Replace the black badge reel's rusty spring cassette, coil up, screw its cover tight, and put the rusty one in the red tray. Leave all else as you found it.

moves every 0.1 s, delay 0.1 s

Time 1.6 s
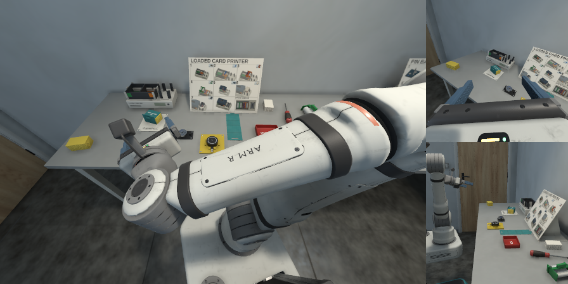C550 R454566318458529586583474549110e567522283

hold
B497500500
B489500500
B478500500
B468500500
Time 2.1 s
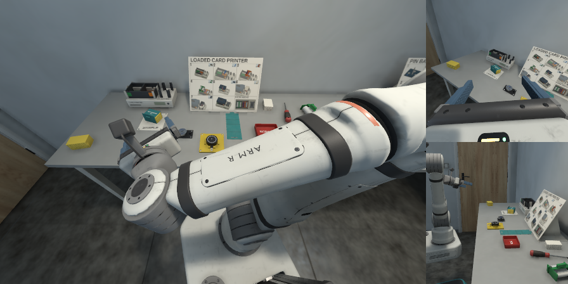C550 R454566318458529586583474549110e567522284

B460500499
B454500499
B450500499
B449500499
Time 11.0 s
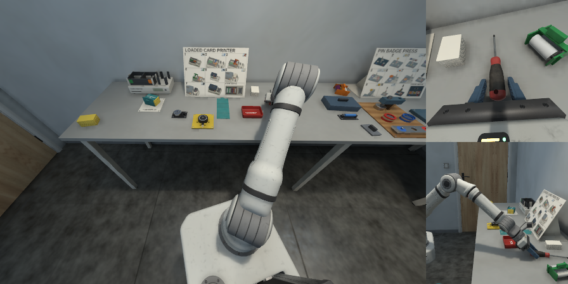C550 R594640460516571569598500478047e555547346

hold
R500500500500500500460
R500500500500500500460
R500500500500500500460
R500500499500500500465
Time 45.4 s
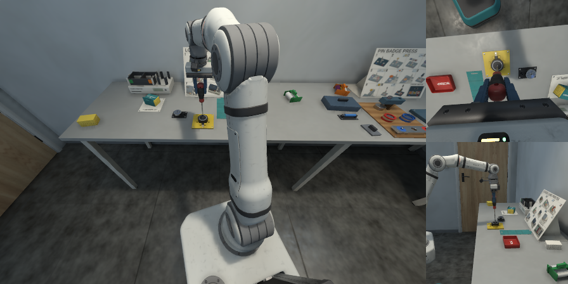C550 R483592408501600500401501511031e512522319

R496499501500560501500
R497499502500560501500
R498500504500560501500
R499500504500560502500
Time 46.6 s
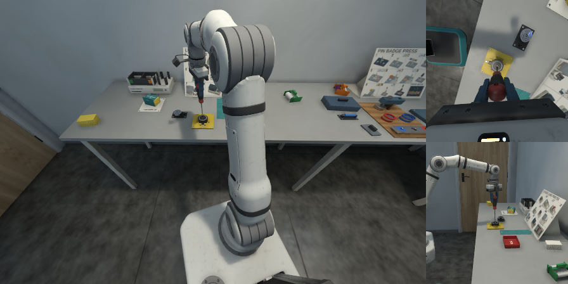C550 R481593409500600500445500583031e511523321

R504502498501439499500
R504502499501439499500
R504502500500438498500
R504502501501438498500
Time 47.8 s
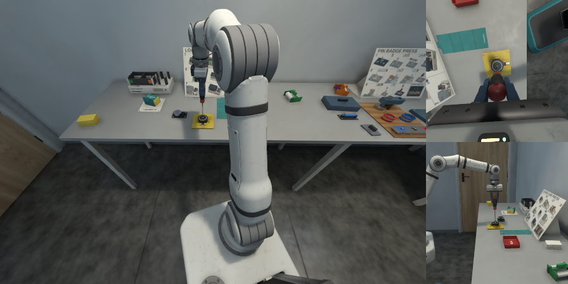C550 R485593410500600500505500400031e512523320

R498502504500439499500
R498502503500439499500
R497502503500439499500
R496502502500438499500
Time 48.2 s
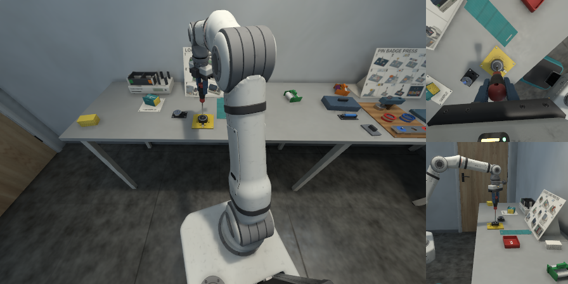C550 R484593411500600500579500439031e512523322

R496502501500442499500
R498502500500463500500
R499502500500485500500
hold
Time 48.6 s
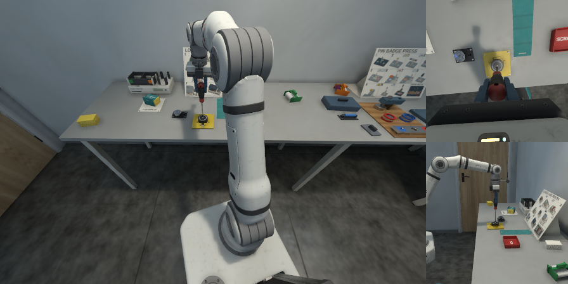C550 R483593412500600500600500499031e511524323

hold
R500498500
R501494499500503500500
R502494499500524501500
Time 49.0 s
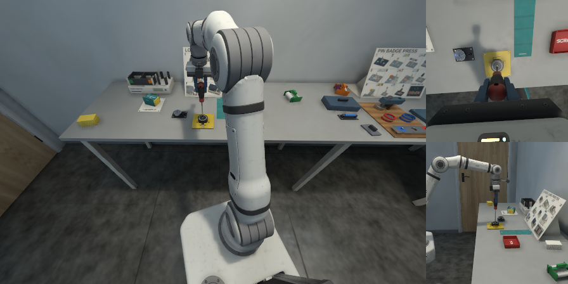C550 R483593412500600500600500499031e511524323

R503496499500546501500
R504500499499557501500
R503500498499560501500
R503500496500560501500
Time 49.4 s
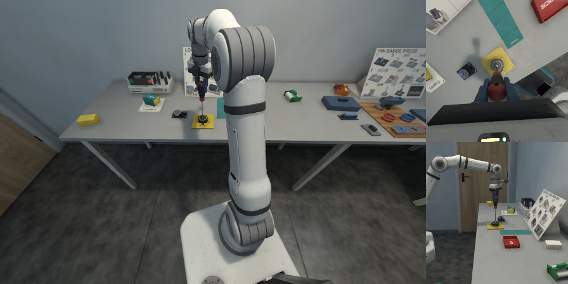C550 R484592411500600500580500439031e512524322

R502499496500560501500
R501500496500560501500
R500500496499560501500
R499500496499560501500
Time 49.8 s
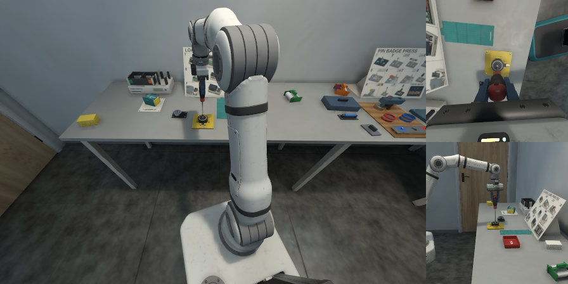C550 R485592410500600501505501400031e512523320

R499499496500560501500
R498499496500560501500
R497499497500560502500
R497500498499561502500
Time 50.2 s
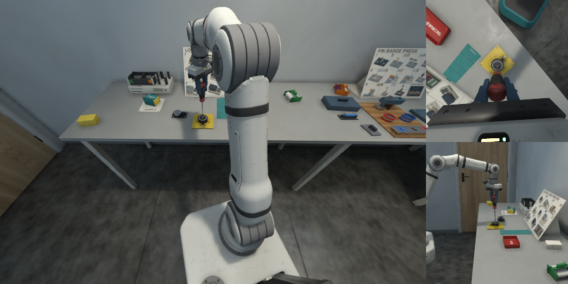C550 R484592408500600501427501431031e512522319

R497500499499561502500
R496500499499560501500
R496500500500560501500
R496500501500560501500
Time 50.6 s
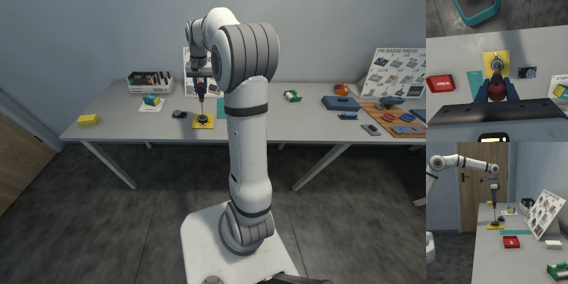C550 R482592408500600500401500511031e512522319

R497499502500560501500
R497500503500560502500
R498500503500560502500
R499500503500560501500
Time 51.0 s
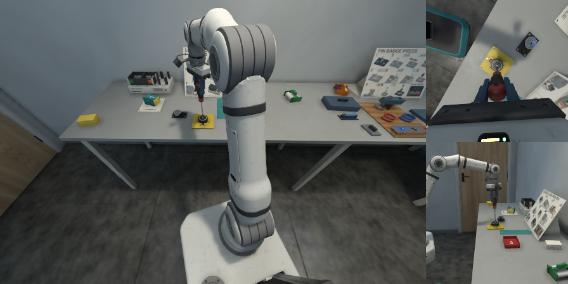C550 R481592409500600500444500583031e511523320

R499500503499556501500
R499503502500536501500
R500506501500511500500
R500504498500479500500
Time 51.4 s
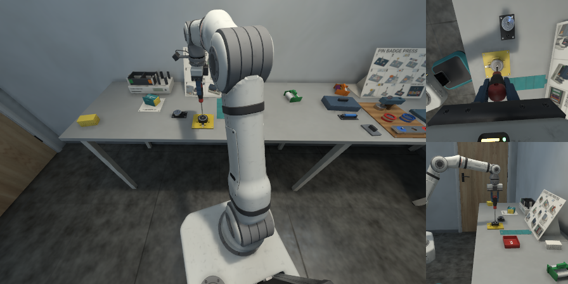C550 R481593410500600500504500600031e510523321

R501502497500454499500
R501502496500442499500
R502502496500439498500
R503502497500439498500
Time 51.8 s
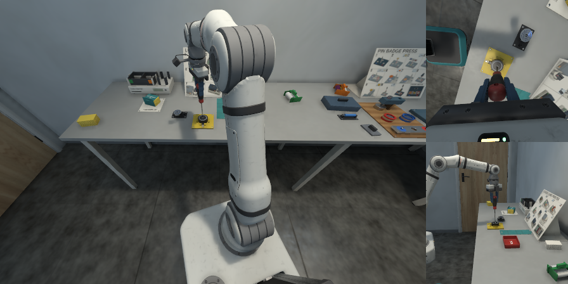C550 R481593409500600500445500583031e511523320

R504502498500439499500
R504502499500439499500
R504502499501438498500
R503502500501438498500
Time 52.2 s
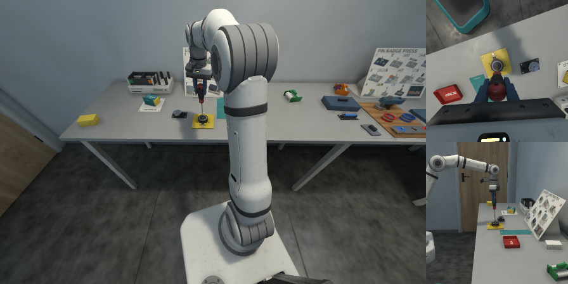C550 R482593408500600500401500512031e511522319

R504502501501439499500
R504502502500439499500
R503502503500439498500
R502502504501439498500
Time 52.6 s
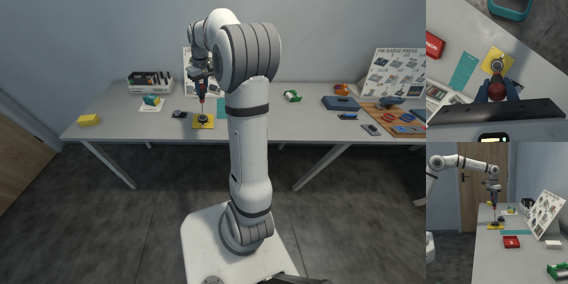C550 R484593408500600500427500432031e512522319

R502502504501439499500
R501502504500439499500
R500502504500438499500
R499502504501438499500
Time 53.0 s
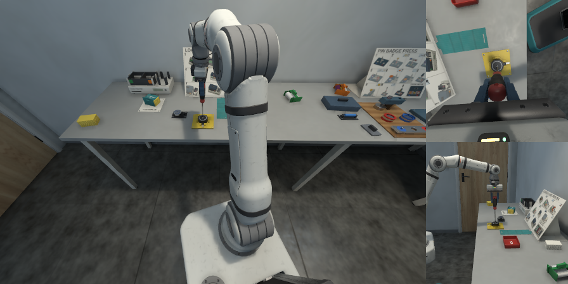C550 R485593410500600500504500400031e512523320

R499502503501439499500
R497502503500439499500
R497502503500439499500
R496502502500439499500
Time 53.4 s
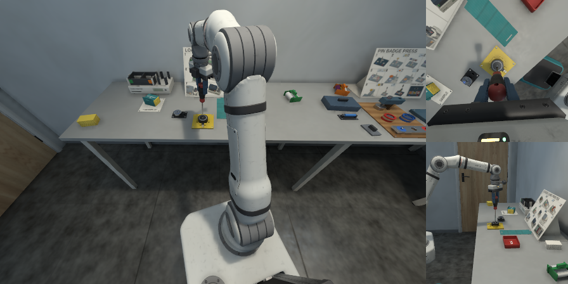C550 R484593411500600500579500439031e512523322

R496502501500443499500
R497502501500462499500
hold
hold
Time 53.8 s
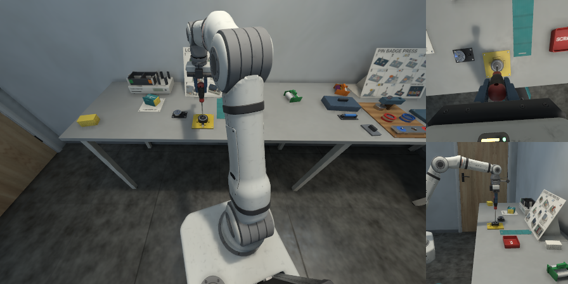C550 R483593412500600500600500499031e511524323

hold
R500495500
R500487499500501501500
R501483497501512506500
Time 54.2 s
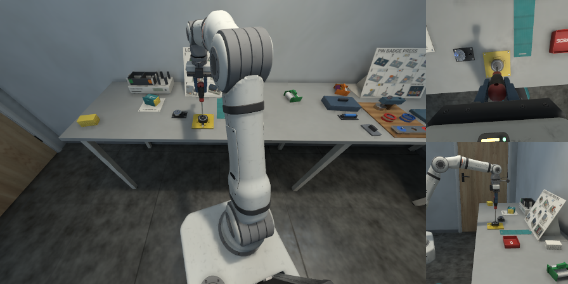C550 R483592412500600500600500499031e511524323

R501486496501525511500
R500492496499535514500
R498497497497538515500
R499500497495539516500
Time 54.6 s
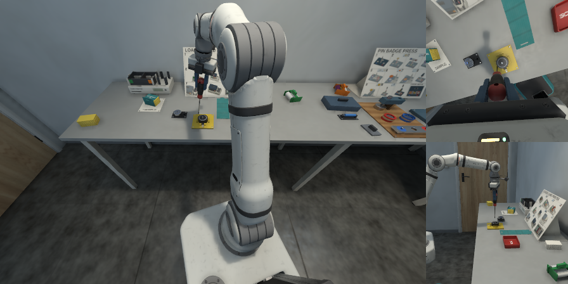C550 R482587410485599502591515462031e514522319

R500502496493540516500
R500504496491540515500
R500505496489539515500
R499506495488538515500
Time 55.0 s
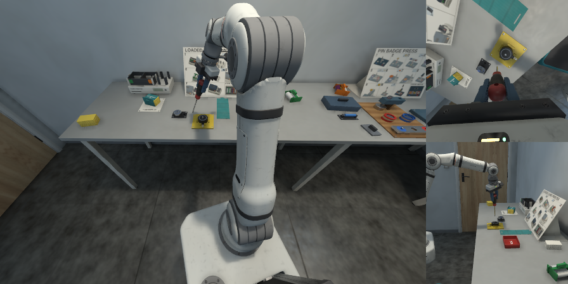C550 R482589409467594506551523417031e518519314

R499507494486538515500
R497507493485537515500
R497508494484537515500
R496508493483536515500
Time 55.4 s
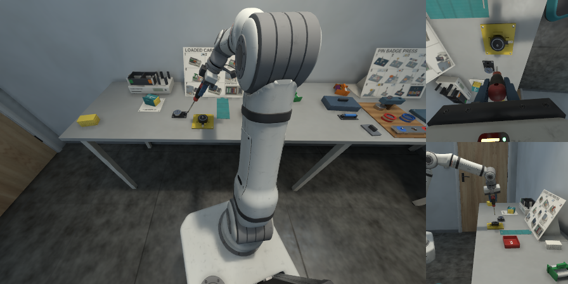C550 R481592406452587510496509400031e521518310

R495508493482536515500
R494508493481535515500
R493508493480535516500
R492507492479534516500
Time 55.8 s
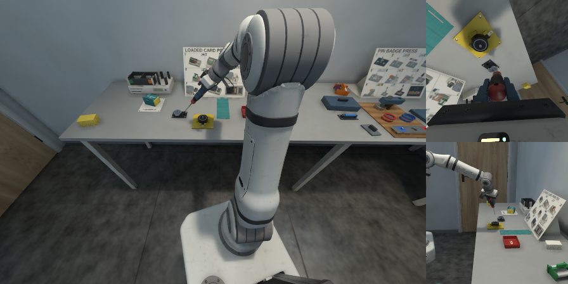C550 R479595404441579516448478418031e522517307

R491507492478533516500
R490507493477533516500
R489507493477533516500
R488506493477532516500
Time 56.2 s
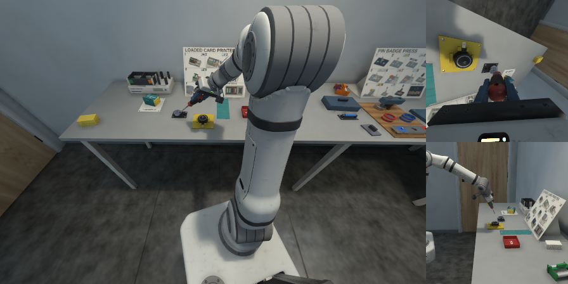C550 R475598401434572522426443463031e522516304

R487506493476531516500
R487506494476531517500
R486505494476531517500
R485505495475530517500
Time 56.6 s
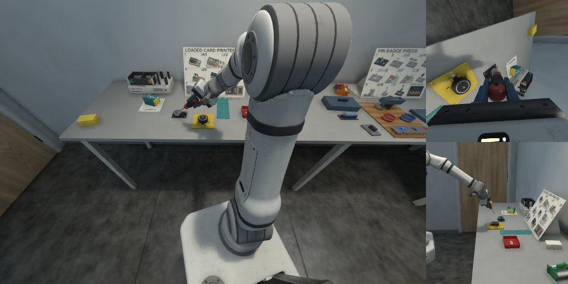C550 R469601398430565529437425519031e522515301

R484505496474530518500
R483506496474529518500
R483505496474529518500
R483506496474529518500
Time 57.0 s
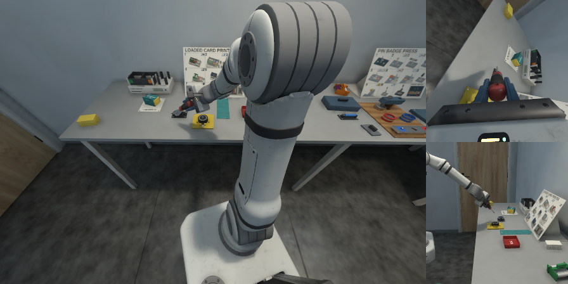C550 R462603396429561536474431568031e520514299

R482506498473528519500
R481508498473528519500
R480509499473528519500
R480512499473527518500
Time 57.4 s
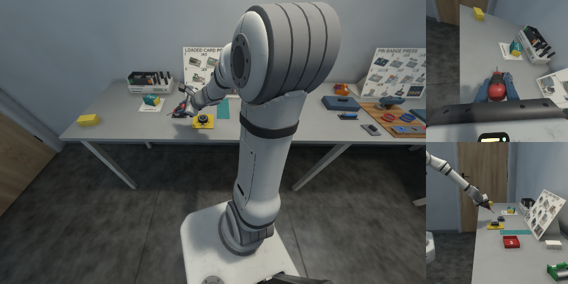C550 R454606395430558541522463590031e518515300

R482516500474525516500
R488520500481517511500
R496522499490509506500
R505523496
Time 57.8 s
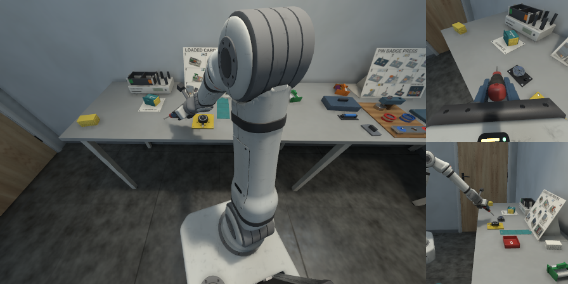C550 R448614395432559543553499585031e514516304

R511524493
R513531490
R513536491
R510537492
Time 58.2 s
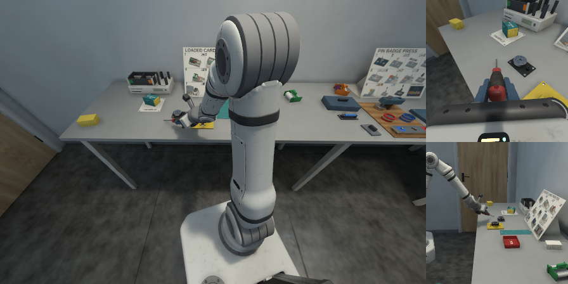C550 R452624393431557545555500584031e513518309

R507535494498500498500
R504526497
R502516498
R501507499
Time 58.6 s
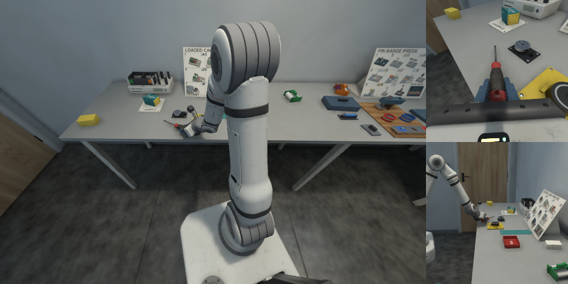C550 R455636391432558544555501584032e511522318

R500504499
hold
hold
R500500500500500500500
hold
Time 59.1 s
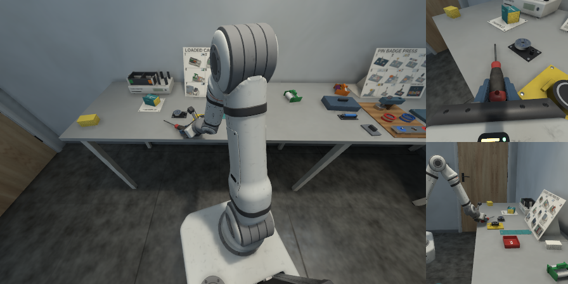C550 R455637391432558545555500584031e511522319

hold
hold
R500500500500500500500
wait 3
R500500500500500500537
hold
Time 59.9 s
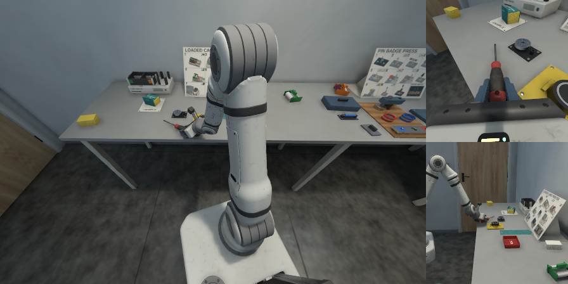C550 R455637391431558545555501584031e511522319

hold
hold
hold
hold
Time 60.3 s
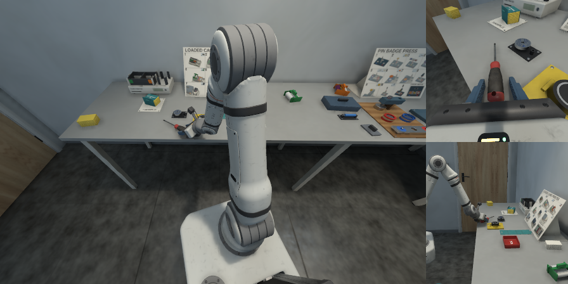C550 R455637391431558545555501584058e511522319

hold
hold
R500498500
R500490500499500498500
R501482500
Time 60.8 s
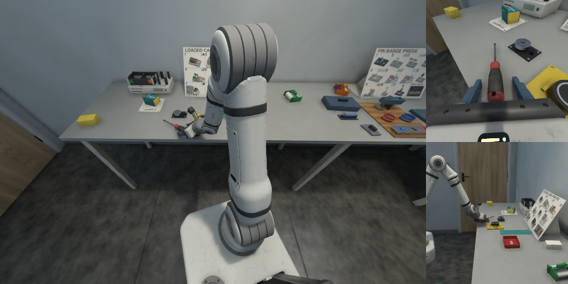C550 R455637391431558545555501584068e511522319

R502475501500501499500
R508474505500502500500
R522474515499506499500
R538478525498509498500
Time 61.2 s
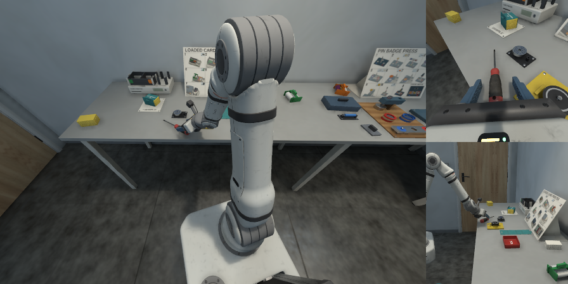C550 R456628392433559545556500583068e514518311

R547487532498512498500
R549496534498512498500
R543504529499510498500
R533506522499507498500
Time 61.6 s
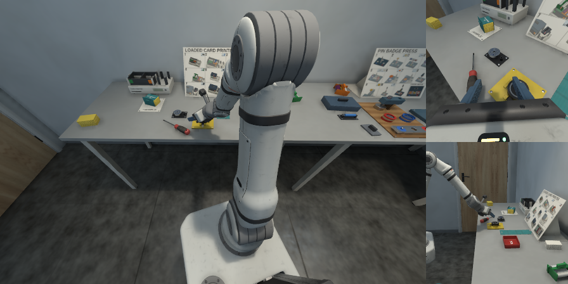C550 R474622404442562552567501574068e519517309

R518504512
R506502504
hold
hold
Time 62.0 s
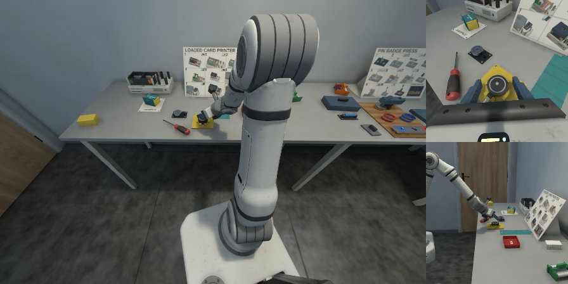C550 R483624410446564555572501570068e521519313

hold
R496508504
R493515507
R494518507
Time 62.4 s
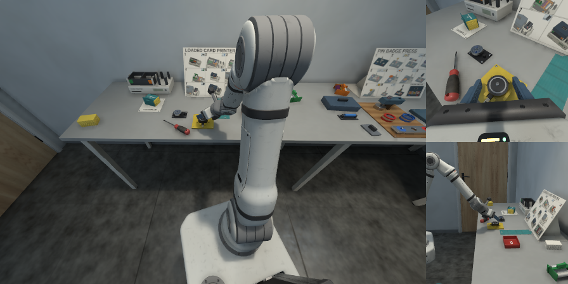C550 R482626411446564555572501570068e521519314

R498513502
R500510500
R500508500
R500505500
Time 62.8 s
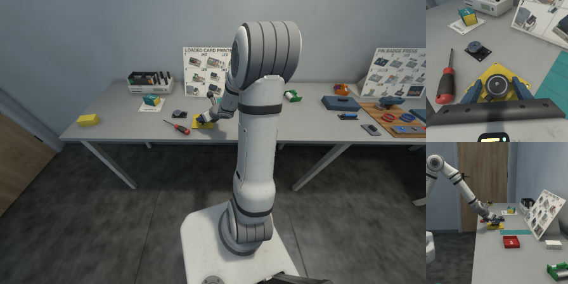C550 R481631412446564555572500570068e520522319

hold
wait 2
R500500500500500500460
R500500500500500500460
R500500500500500500460
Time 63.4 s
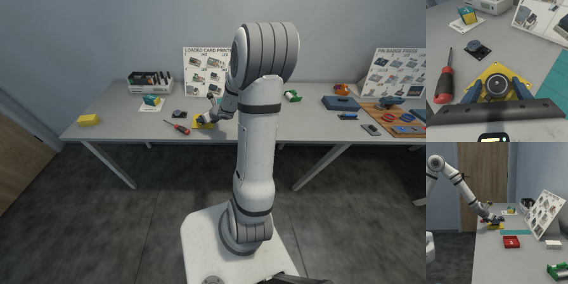C550 R481632412446564555572500570068e520522320

R500500500500500500460
R500500500500500500460
R500500500500500500490
R500500500500500500490
R500500500500500500490
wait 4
R500498500
R500496500
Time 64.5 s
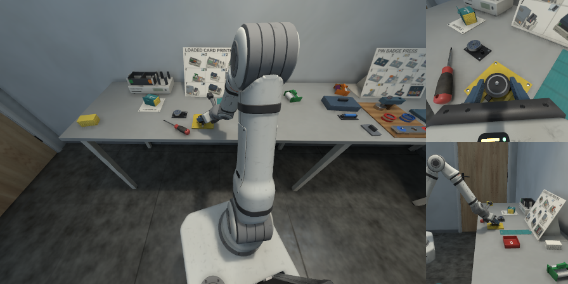C550 R481632412446564555572501570057e520522320

R500495500
R500496500
hold
hold
